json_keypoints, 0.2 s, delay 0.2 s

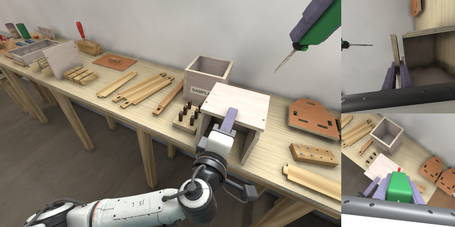R 504 -281 390, 39 0 -92, 0 -100 0, 42. L 490 -173 176, 88 -48 0, 0 0 -100, 12. Base. Head 0 43. Camera 154 0 496, 73 0 -68, 0 -100 0
{"right": {"points": [457.7, -280.8, 500.0, 504.3, -249.8, 389.5, 504.4, -311.6, 389.5]}, "left": {"points": [385.0, -115.2, 175.2, 490.3, -172.7, 159.8, 490.3, -172.6, 191.4]}, "base": [0.0, 0.0, 0.000], "head": [0.001, 0.751]}

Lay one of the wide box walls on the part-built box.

{"right": {"points": [456.7, -281.1, 501.2, 503.4, -255.2, 390.7, 503.5, -306.8, 390.7]}, "left": {"points": [383.7, -114.7, 156.5, 488.7, -173.0, 147.1, 488.6, -172.9, 167.1]}, "base": [0.1, 0.0, 0.000], "head": [0.003, 0.751]}
